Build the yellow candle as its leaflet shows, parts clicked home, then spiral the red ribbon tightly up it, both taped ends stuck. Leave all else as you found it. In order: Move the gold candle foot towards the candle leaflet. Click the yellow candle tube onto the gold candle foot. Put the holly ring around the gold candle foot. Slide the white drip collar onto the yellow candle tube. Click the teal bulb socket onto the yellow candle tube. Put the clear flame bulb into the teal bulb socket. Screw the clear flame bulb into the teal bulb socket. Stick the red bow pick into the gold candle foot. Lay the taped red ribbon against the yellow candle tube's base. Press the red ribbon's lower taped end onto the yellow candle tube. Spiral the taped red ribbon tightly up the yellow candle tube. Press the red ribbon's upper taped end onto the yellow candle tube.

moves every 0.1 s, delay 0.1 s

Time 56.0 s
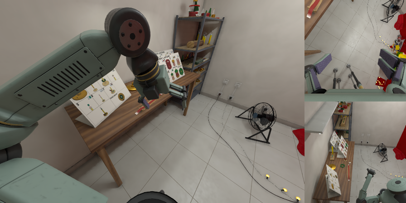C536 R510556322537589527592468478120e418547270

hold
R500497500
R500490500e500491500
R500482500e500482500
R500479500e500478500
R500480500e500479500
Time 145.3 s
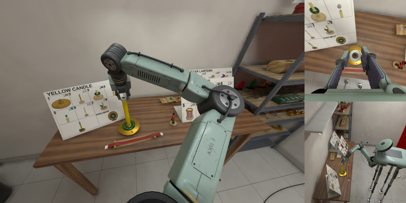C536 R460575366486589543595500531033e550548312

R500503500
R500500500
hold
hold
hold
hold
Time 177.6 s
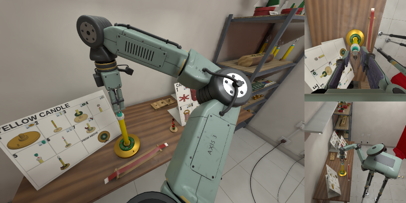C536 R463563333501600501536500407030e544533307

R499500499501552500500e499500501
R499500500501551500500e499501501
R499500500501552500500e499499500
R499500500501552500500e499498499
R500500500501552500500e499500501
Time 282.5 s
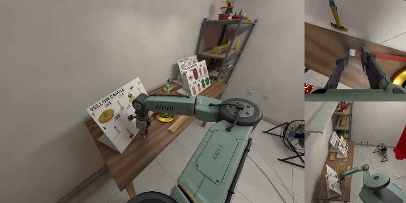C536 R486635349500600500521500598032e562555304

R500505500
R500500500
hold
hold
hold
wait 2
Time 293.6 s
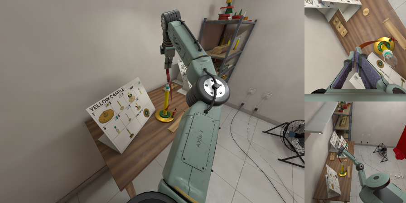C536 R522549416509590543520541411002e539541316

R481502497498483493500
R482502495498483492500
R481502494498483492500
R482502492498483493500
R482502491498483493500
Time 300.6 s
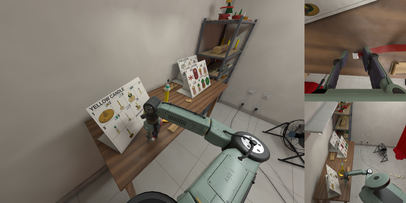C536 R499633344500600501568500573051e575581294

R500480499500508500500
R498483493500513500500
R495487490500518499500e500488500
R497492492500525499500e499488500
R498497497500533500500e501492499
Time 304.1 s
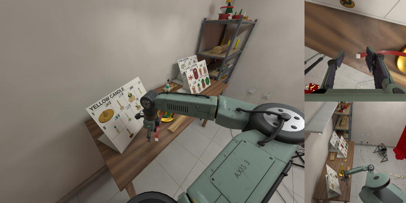C536 R498624341501600501537499593060e568542288

hold
hold
hold
hold
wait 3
R509502503500494500472e509513497
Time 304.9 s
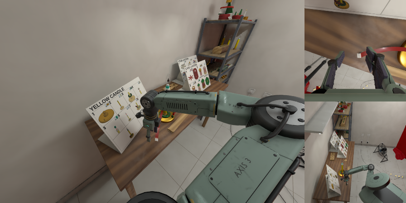C536 R498624341501600501539499592060e568542288

R518505507500488501500e516526495
R520509508499487501500e516525494
R517511506499489500500
R510515504500493500500
R504518501
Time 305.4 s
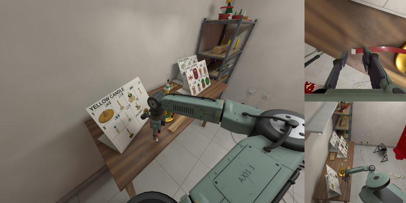C536 R506628344500600500522500598033e574553286

R501512500
hold
hold
R499500500
R499502500
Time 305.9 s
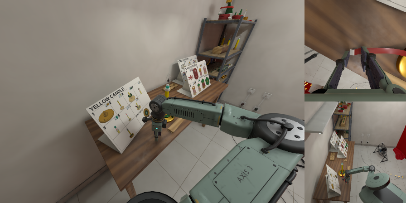C536 R506632344500600500521500598032e575554286

R500504501
R500505501
R500505500
R499505500
R500505500
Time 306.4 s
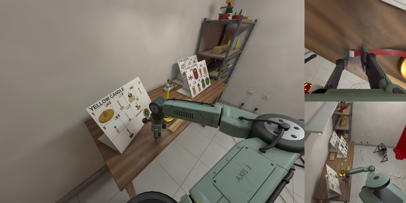C536 R506635344500600500521500598032e575555287

R500500500
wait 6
R500501500
R500502500
R500504500
hold
hold
R500504500499500500490
R500504500499500500490
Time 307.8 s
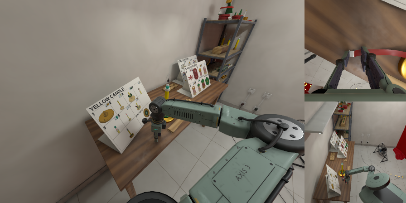C536 R506635344500600500521500598031e575556287

R500504500500500500490
R500503499500500500490
R500503499499500500490
R501504500499500500491
R500503500500500500494
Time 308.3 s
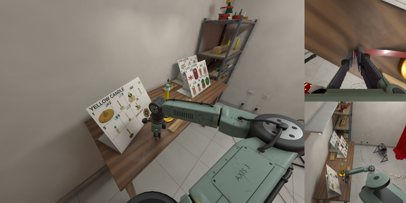C536 R506635344500600500521500598008e575556287

R500503499
hold
R500503500
hold
R500504500
hold
hold
hold
hold
hold
R500503500
hold
hold
R500504500
hold
hold
hold
hold
hold
hold
hold
R500503500
hold
R500504500
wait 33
R500496501
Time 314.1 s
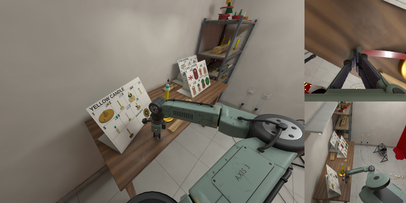C536 R506635344500600501521499598002e575556288

R501490502499500500500
R502477503499498500500
R502465505500495500500
R503456507501493500500e497481493
R503453508501492499500e498490497
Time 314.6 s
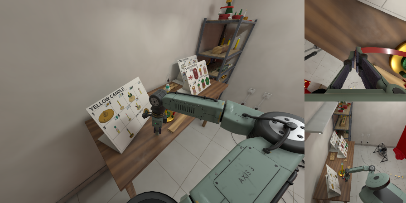C536 R507621346500600501514499599002e574550285

R504452507501492499500e500500500
R504453507501492499500
R504451508501492499500
R503452508501492499500
R504451508501491499500
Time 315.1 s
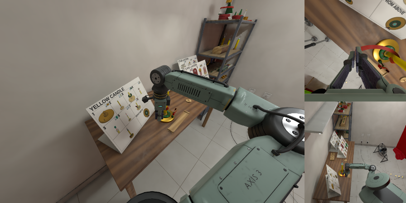C536 R509594350501600503499497600002e572546285

R505452508501491499500e491483500
R509453509502490499500e491483499
R514458511503490498500e494488499
R523462514503489498500e496492499
R529467517504487498500e499496498
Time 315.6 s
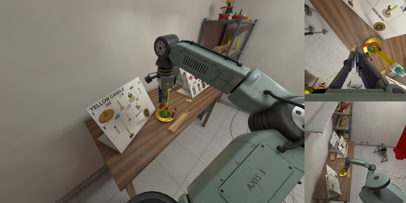C536 R516570356502600508480493598002e568539285

R532473517505485497500e500499498
R532478516504483496500e501500499
R527486514503483496500e501501499
R521493511502484496500e501498497
R519498510502483496500e501500497
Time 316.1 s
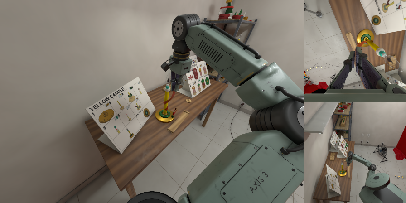C536 R531560364504599515452489587002e569539284

R519499511502482495500
R518500512501481495500
R515499513501481496500
R514499514501481496500
R514498515500481496500
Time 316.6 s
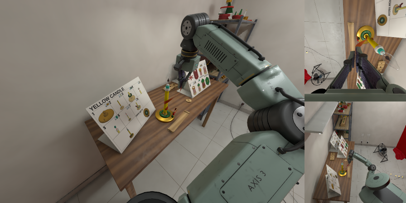C536 R540559370505598519424492564002e569542286

R512499516500482496500e495500509
R510499517500481495500e494499509
R509499517500481495500e493499512
R507499517499482496500
R506499518500482496500
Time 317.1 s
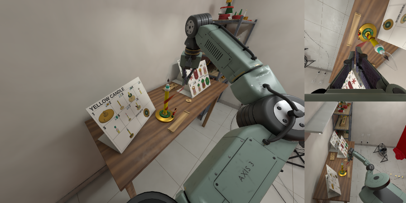C536 R546558379506598519406499534002e566542292

R504499518500481496500
R503500518500482495500
R502500518499482495500
R500500518499482496500
R499500518500481496500
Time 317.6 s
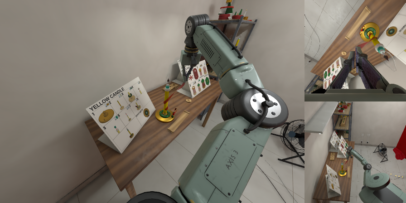C536 R547558389506598519400507500002e559543300

R498500517500481495500e488497511
R497500517500481495500e487496511
R496500517500481496500e486498512
R495502516499482496500
R494501516499482496500
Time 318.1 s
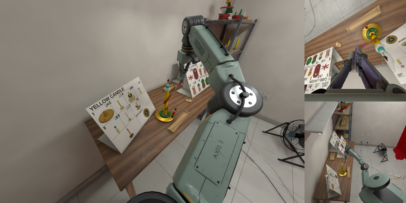C536 R546558398507598520407514465002e552542307

R492501516500481495500
R492502515500481495500
R491502514500482496500
R490502513499482496500
R489502513499481496500
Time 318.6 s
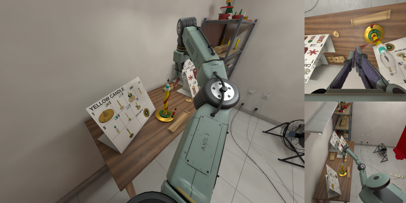C536 R541559406507598521427519435002e543543314

R487502512500481496500
R488502510500483496500
R493501506500489497500
R497501502
hold
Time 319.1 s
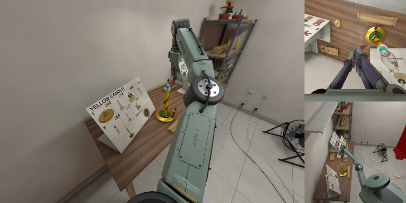C536 R536560410507597522446522419002e538543317

hold
hold
R494501503500493498500
R488502507499485497500
R484503508499481496500
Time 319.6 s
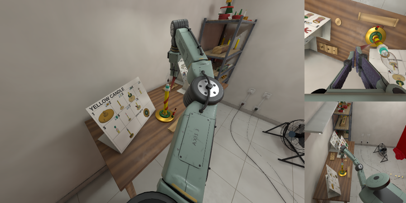C536 R534560412507597522455523414002e536543319

R484503506499481496500
R484502504499481496500
R484502503499482496500
R484503502499482496500
R484503501499481496500
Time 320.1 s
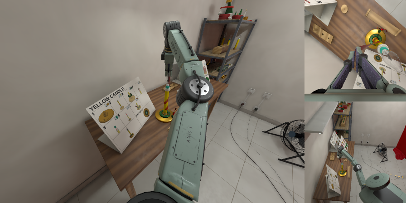C536 R525562414506597522490523403002e532544321

R483503499499481496500e501499499
R483503498499481496500
R484502497500482496500
R484503496499481496500
R484504494499481496500
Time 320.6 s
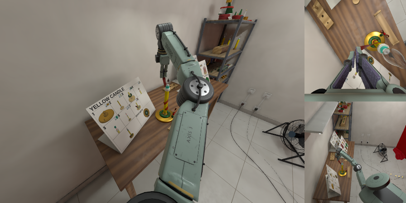C536 R516564413506597523526521406002e533545321

R484504493499481496500
R485505491499482496500
R485505491499482497500
R486505490498481497500e507501497
R487505489498481496500e507500496
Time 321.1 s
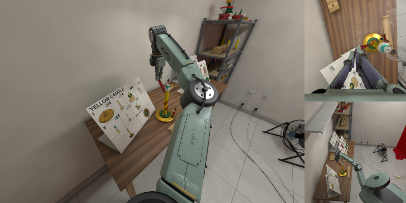C536 R508567408505597523559516421002e537547320

R487505487498481496500
R488506486498482497500
R490507486498482497500
R490508485497481497500
R491508484497481497500
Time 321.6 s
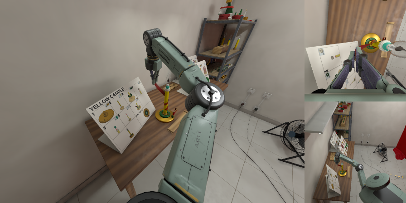C536 R502570401504598521584509446002e542549318

R492508483497482497500e508504497
R493509482496482497500e509503495
R495509481496482498500e509504496
R496510481496481498500e511506495
R498511480497481498500e513501492
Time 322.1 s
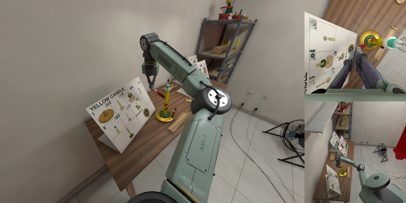C536 R498575391502599517598501478002e547552316

R499511480497482498500e513496489
R502511479496482498500e513500490
R504511480496482499500e513507493
R507513481496481499500e514510493
R510513481496481499500e515506490
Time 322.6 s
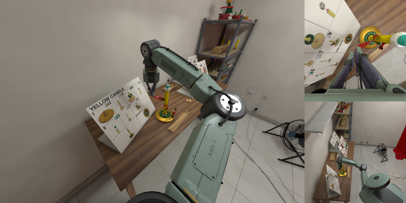C536 R499581380501599512599498513002e555553310

R512513481495481499500e515498485
R513515483495483499500e514500486
R513520485496485499500e514510490
R510530487497487500500e515519493
R508540488497489500500e515523493
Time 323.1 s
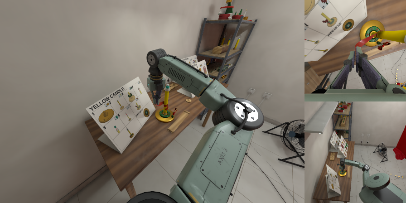C536 R506592371500600505591498542002e563557304

R505547490498490500500e513525494
R504549492498492500500e512527494
R503548492498493500500e510527495
R503548492499493500500e509528495
R503546492499493500500e509525493
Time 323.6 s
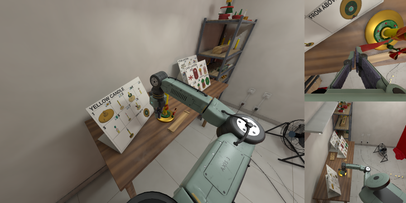C536 R508618366500600501583500556002e569572301

R503542493499494500500e506522495
R501533496500496500500e505517495
R500524498
R500516499
R501510500
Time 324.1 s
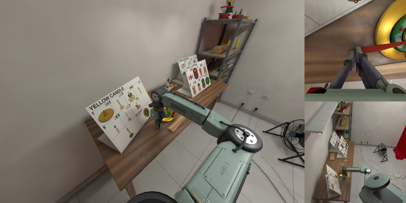C536 R508633364500600501579500561002e571579299

hold
R500502500
hold
hold
R500500500
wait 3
R500501500500500500540
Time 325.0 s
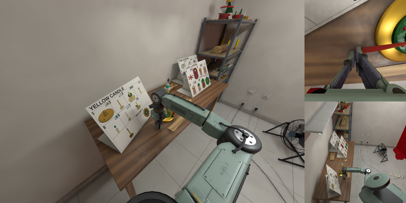C536 R509634364499600501579500561002e572580299

R500502500500500500540
R500502500500500500540
R500502500500501500540
R500503500500501499540
R501502500500501499536
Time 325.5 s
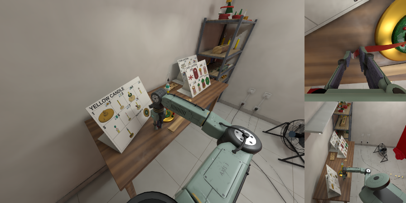C536 R509634364500600502580499560033e572580299

R500494500
R500485500499501500500
R499480500499504500500
R499480498500508499500
R496483493500513499500e499487500
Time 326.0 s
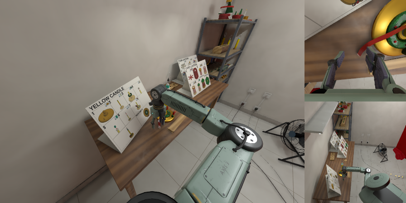C536 R508627364501600501584499555061e571576300

R493487489500518500500e500487498
R495492492500525500500
R498498497500532500500
R500500500500541501500e500497500
R500501500500548501500
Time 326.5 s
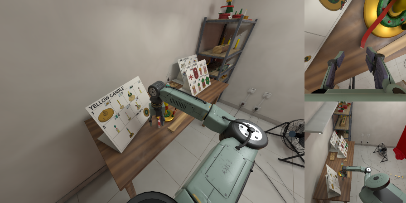C536 R506623361501600501600499505061e571572299

R500500500501552500500e500493499
R500500501501552500500e499490499
R500499500501552501500
R500500500500551501500e500494499
R500501500500552501500
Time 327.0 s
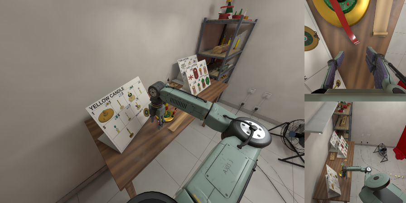C536 R506623361501600501560500420061e571569298

R500500500501552500500e499491499
R500500500501552500500
R500499500501551500500e499489498
R500500500500552501500
R500500500500551501500e499490498
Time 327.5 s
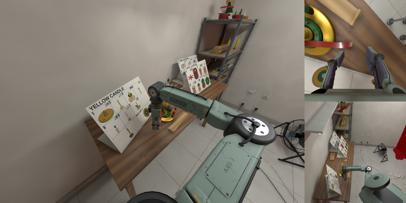C536 R506623361501600501467501406061e571564298

R500500500501551501500
R500500500501552500500e498490499
R500500500500553500500
R500500500500552501500e497488499
R500500500501551501500
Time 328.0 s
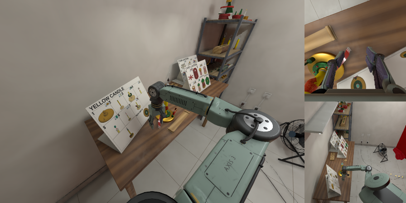C536 R506623361501600500403501474061e570559297

R500500500501552500500e497487498
R500500500501553500500
R500499500501553501500e496487498
R500500500500552501500e500500500
R500500500500552501500
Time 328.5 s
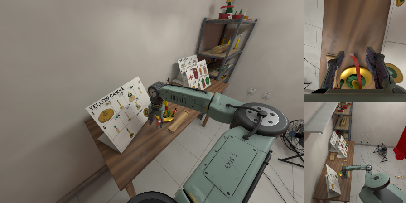C536 R506623361501600501425501566061e568554296

R500500500501551501500
R500500500501552500500e500500500
R500500500501552500500e501505501
R500500500500550501500
R500500500500543501500
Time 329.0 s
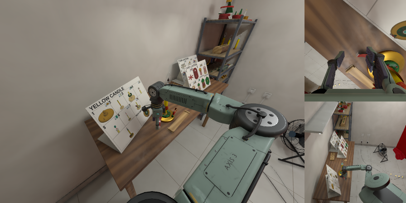C536 R506623361501600501511499599061e568554296

R500500500501532500500
R500500500500518500500
R500500500
hold
hold
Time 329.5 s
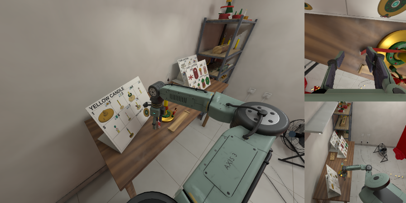C536 R506623361501600500540499592061e568552296

hold
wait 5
R509505510500495500472e502504503
R517512518500491501500e503509504
R514520514500493501500
R506522506500497500500
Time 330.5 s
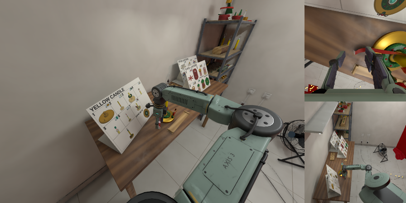C536 R511630366500600500532500595048e569558297

R501514501
hold
R500500500
hold
hold
R500502500
